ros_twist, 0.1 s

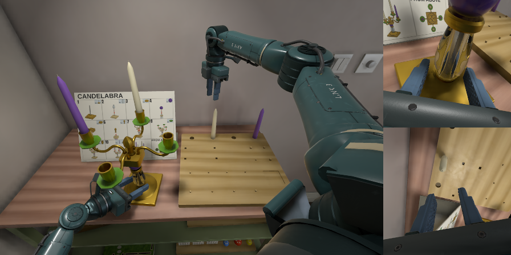R 555 -479 261, 0 0 -100, -99 13 0, 35. L 502 -107 44, 28 -90 -33, -96 -29 0, 54. Base. Head -35 37. Camera 99 -50 567, 65 -46 -61, -58 -81 0

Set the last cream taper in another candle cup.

right_twist: {linear: {x: 0.005, y: -0.074, z: -0.122}, angular: {x: 0.00, y: 0.02, z: 0.13}}
right_gripper: {position: 0.035}
left_twist: {linear: {x: 0.000, y: 0.000, z: 0.000}, angular: {x: 0.00, y: 0.00, z: 0.00}}
left_gripper: {position: 0.054}
cmd_vel: {linear: {x: 0.000, y: 0.000}, angular: {z: 0.00}}
head: {pan: 0.00, tilt: 0.00}
